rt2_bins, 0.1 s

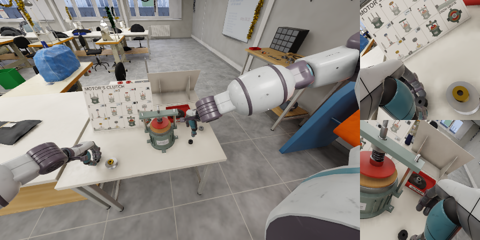R 594 -317 128, 0 0 -100, 95 -31 0, 57, tips 21 19 153, 34 96 155, 9 96 154. L 728 207 23, 0 0 -100, -95 30 0, 19, tips 22 -38 153, 33 -77 155, 9 -77 155. Camera 211 -39 631, 65 -35 -68, -47 -88 0

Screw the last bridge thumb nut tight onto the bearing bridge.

0 128 127 113 128 129 129 133 128 128 128 128 128 128 128 128 128 128 128 128 128 128 128 246 128 128 128 128 128 128 128 128 128
